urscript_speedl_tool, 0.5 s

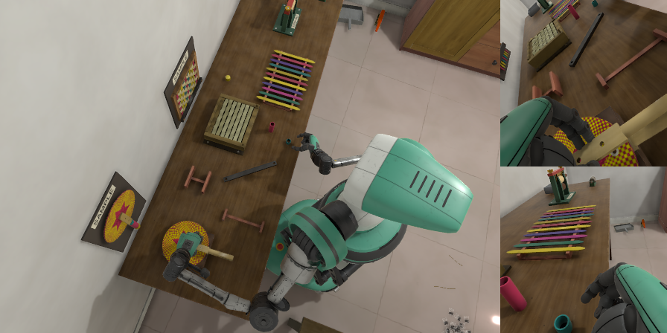R 290 1365 627, -64 70 32, 45 0 89, 30, tips 15 16 125, 15 78 125, 6 43 74, -10 40 66, -21 39 60. L -143 1319 145, 0 100 0, -31 0 -95, 19, tips 16 -29 124, 24 -63 125, 6 -63 125, -10 -42 56, -22 -41 51. Base. Camera 1413, 5 94 34, 100 -5 0

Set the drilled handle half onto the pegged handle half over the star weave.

speedl(in_tool([0.000, 0.000, 0.000, 0.00, 0.00, 0.00]), a=5) # right
rq_move(176) # right
set_thumb([0.000, 0.000, 0.000]) # right
set_index([0.000, 0.000, 0.000]) # right
set_middle([0.000, 0.000, 0.000]) # right
set_ring([0.000, 0.000, 0.000]) # right
set_little([0.000, 0.000, 0.000]) # right
speedl(in_tool([0.000, 0.000, 0.022, -0.02, 0.00, 0.02]), a=5) # left
rq_move(242) # left
set_thumb([0.000, 0.000, 0.000]) # left
set_index([0.000, 0.000, 0.000]) # left
set_middle([0.000, 0.000, 0.000]) # left
set_ring([0.000, 0.000, 0.000]) # left
set_little([0.000, 0.000, 0.000]) # left
set_base([0.000, 0.000, 0.000])
